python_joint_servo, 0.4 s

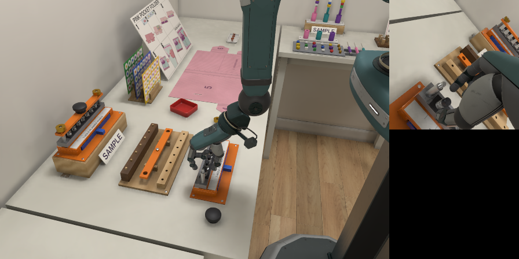R joints -1 56 128 -41 0, 490 23 879, 0 0 -100, 100 2 0, 22, tips 15 21 125, 15 73 126, 7 43 74. Torso joints 801. Base. Camera 469 657 1486, 6 -79 -60, -100 -8 0
arm.servo_j([-0.017, 0.977, 2.229, -0.709, 0.002])
arm.gripper.move(0.022)
arm.move_thumb(0.015, 0.021, 0.125)
arm.move_index(0.015, 0.073, 0.126)
arm.move_middle(0.007, 0.043, 0.074)
torso.move(0.801)
base.move(0.000, 0.000, 0.000)

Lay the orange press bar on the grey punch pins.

arm.servo_j([0.062, 0.936, 2.104, -0.545, -0.001])
arm.gripper.move(0.021)
arm.move_thumb(0.015, 0.021, 0.124)
arm.move_index(0.015, 0.072, 0.126)
arm.move_middle(0.007, 0.044, 0.075)
